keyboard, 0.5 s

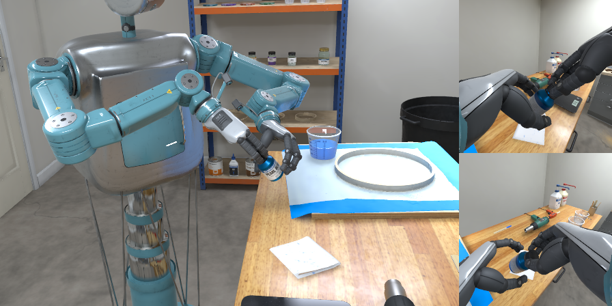R 50 415 1033, 57 79 24, 33 4 -94, 18, tips 16 30 124, 24 62 125, 6 65 125. L 82 457 1047, -31 66 -68, -78 23 58, 61, tips 15 -9 124, 21 -85 125, 4 -85 125. Camera 660, -1 37 93, 100 4 0

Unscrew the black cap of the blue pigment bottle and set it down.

R> a15 f32 w4 k1 e2 j1 x15 L> a16 f31 w6 k4 q14 l12 x1
